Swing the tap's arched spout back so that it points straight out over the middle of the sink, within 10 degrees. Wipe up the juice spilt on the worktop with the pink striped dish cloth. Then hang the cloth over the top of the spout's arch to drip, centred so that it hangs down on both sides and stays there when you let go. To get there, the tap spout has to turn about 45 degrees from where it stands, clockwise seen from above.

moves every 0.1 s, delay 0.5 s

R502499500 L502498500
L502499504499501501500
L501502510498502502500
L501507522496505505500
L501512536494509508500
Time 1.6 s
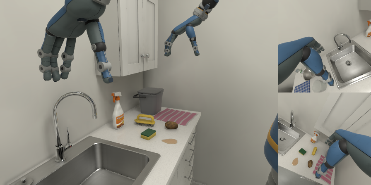C514 R565506530500600500411500545154t526483696i537667699m507668700r478668694e634380438 L457519384500600500589500455154t526517696i537333699m507332700r478331694e562384327

L502517550491512510500
L503522560490514512500
L503524565489516514500
L503525566488517515500
L503525566488517515500
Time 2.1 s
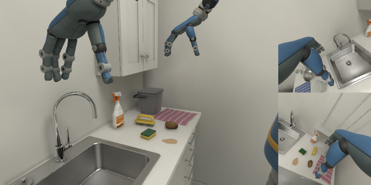C514 R565506530500600500411500545154t526483696i537667699m507668700r478668694e633380438 L456521389496600497587502451154t526517696i537333698m507332700r478331694e562385333

L503525565488517515500
L502525564489517515500
R501498498 L502525563489517515500
L502523555491515514500
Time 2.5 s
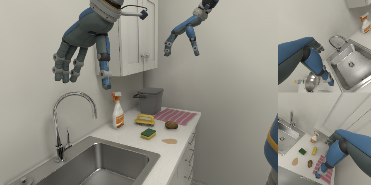C514 R565506530500600500411500545154t526483696i537667699m507668700r478668694e633380438 L455527405484598488579505439154t526517696i537333698m507332700r478331694e563391355

L502517544493512511500e508537544
L501512532495510509500e499528526
L501509525496508507500e491521513
L501509521497507506500e487518507
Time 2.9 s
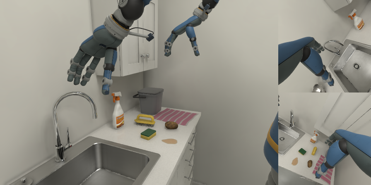C514 R565506531500600500411500545154t526483696i537667699m507668700r478668694e634380438 L454535425467592479566506425154t526517696i537333698m507332700r478331694e569402379

L500509521497507506500e484518505
L500511527495508507500e482522507
L500515533494510508500e480526508
L498519538493511509500e477532509
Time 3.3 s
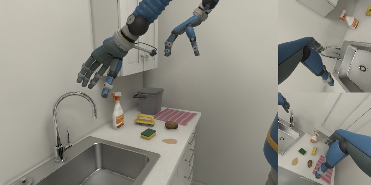C514 R565506531500600500411500545154t526483696i537667699m507668700r478668694e634380437 L453541440454585476554505416154t526517696i537333698m507332700r478331694e573411391

L491528537493511510500e467541507
L483536532493511510500e455549501
L474541519495509507500e444551491
L470540506498506505500e438549480
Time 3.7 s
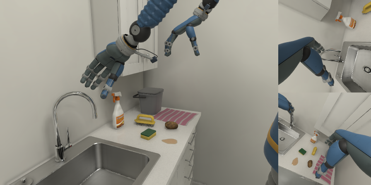C514 R565506530500600500411500545154t526483696i537667699m507668700r478668694e634380438 L452545449446580475546504411154t526517696i537333698m507332700r478331694e570415393

L472531497500504503500e442540474
L478521493e451531473
L488511494e466522480
hold
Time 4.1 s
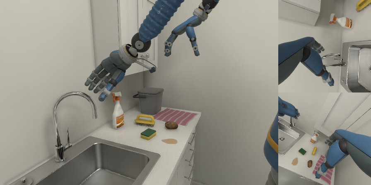C514 R565506531500600500411500545154t526483696i537667699m507668700r478668694e634380437 L449553460437573474537500407154t526517696i537333698m507332700r478331694e561427395

hold
hold
L500499498
hold
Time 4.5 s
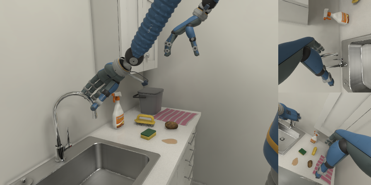C514 R564506530500600500411500545154t526483696i537667699m507668700r478668694e634379437 L440564460434571475534498406154t527517696i537333698m507332700r478331694e548435388

hold
hold
L501498496
L501497494
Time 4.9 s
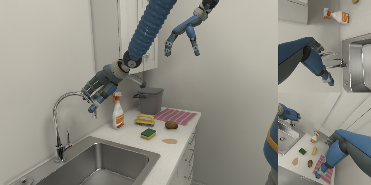C514 R565506531500600500411500545154t526483696i537667699m507668700r478668694e634379438 L439564460433571476533500406154t527517696i537333698m507332700r478331694e545436386

L501497494
hold
hold
hold
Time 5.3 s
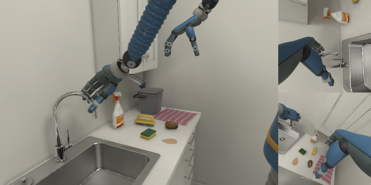C514 R565506531500600500411500545154t526483696i537667699m507668700r478668694e634379437 L439564460433571476533500406154t527517696i537333698m507332700r478331694e545436386

L501499492500502500500
L501499486500504500500
L502499475500509500500
L502499466500513500500
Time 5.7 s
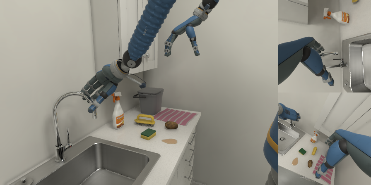C514 R565506531500600500411500545154t526483696i537667699m507668700r478668694e634379438 L439564460433571477533500406154t527517696i537333698m507332700r478331694e544435385

L500499459500517500500
L499499457501519499500
L496499458501520498500
L494499459501521498500
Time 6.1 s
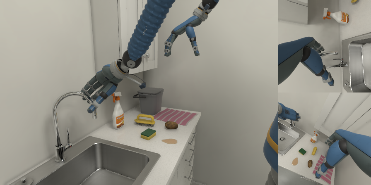C514 R565506531500600500411500545154t526483696i537667699m507668700r478668694e634379438 L439564457432570479529500404154t527517696i537333698m507332700r478331694e541434380

L491499460500522498500
L488499461500522499500
L485499461500523499500
L482498461501523499500i500501500
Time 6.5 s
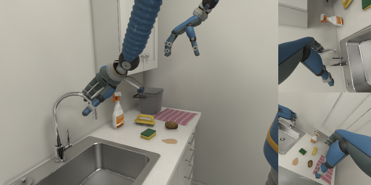C514 R565506530500600500411500545154t526483696i537667699m507668700r478668694e634379438 L439564446429570493510500400154t527517696i537332698m507332700r478331694e526433354

L479498461501522500500
L476498462501521500500
R502499500 L477498466501518500500i500502501
L482498473501513500500i500504502
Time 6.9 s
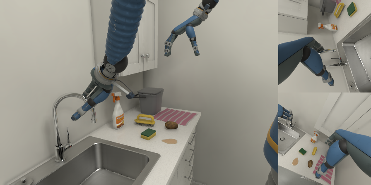C514 R565506530500600500411500545154t526483696i537667699m507668700r478668694e634379438 L437564437430571508488499401154t527517696i537332698m507332700r478331694e516441325

L488498482502508501500i500502501
hold
L499498497501501501500
R502499501
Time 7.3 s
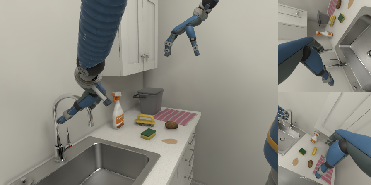C514 R565506530500600500411500545154t526483696i537667699m507668700r478668694e634379438 L432564428434571525464499407154t527517696i537332698m507332700r478331694e512461300

hold
L501498500i499499500
hold
R503501501t500507502i500493501m500493500r500493500e496502511 L504496500
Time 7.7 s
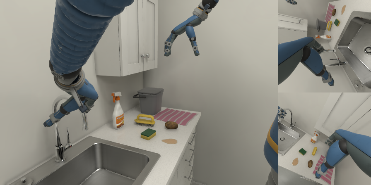C514 R565506530500600500411500545154t526483696i537667699m507668700r478668694e634379438 L428564422437571532454500411154t526517696i537334699m507332700r478331694e512470293

R505507505t500511502i500489501m500488500r500488500e503497523 L509493502i500499500
R508517511t500511501i500487500m500488500r500488500e507496539 L517485502
R513531519500501501500t500511500i500488500m500488500r500488500e505499554 L528475501
R516544526500502501500t500510499i500488500m500488500r500488500e494507559 L537465495
